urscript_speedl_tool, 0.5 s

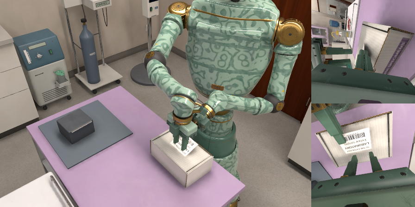R 85 777 734, -1 100 0, 61 1 -79, 34. L 103 803 807, -72 38 -58, 30 93 23, 0. Base. Camera 911, 0 62 78, 100 1 0

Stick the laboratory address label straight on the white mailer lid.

speedl(in_tool([0.005, 0.002, 0.075, -0.01, -0.01, -0.01]), a=5) # right
rq_move(176) # right
speedl(in_tool([0.003, 0.006, 0.001, 0.00, -0.02, -0.01]), a=5) # left
rq_move(225) # left
set_base([0.000, 0.000, 0.000])
